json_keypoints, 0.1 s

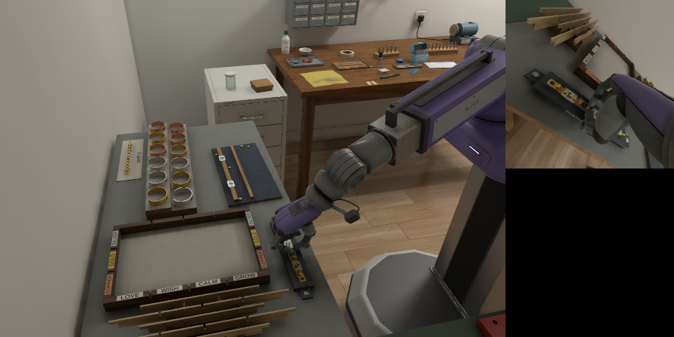R 639 235 12, 0 0 -100, 100 5 0, 0, tips 17 35 103, 20 57 103, 7 32 70, -8 28 64, -17 31 57. Base. Camera 808 822 652, -12 -82 -56, -99 15 -1
{"arm": {"points": [638.6, 234.9, 131.8, 628.9, 234.1, 11.8, 648.8, 235.2, 11.9], "thumb": [16.7, 35.5, 103.4], "index": [19.7, 56.7, 103.1], "middle": [6.7, 32.1, 69.9], "ring": [-7.6, 28.2, 64.1], "little": [-17.5, 30.8, 56.6]}, "base": [0.0, 0.0, 0.000]}

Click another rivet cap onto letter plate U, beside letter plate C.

{"arm": {"points": [638.5, 234.9, 131.2, 626.7, 233.9, 11.2, 650.8, 235.2, 11.2], "thumb": [17.7, 31.5, 103.4], "index": [17.7, 67.7, 105.1], "middle": [6.8, 34.1, 78.9], "ring": [-8.6, 30.2, 73.1], "little": [-17.5, 30.8, 65.6]}, "base": [0.1, 0.1, 0.000]}
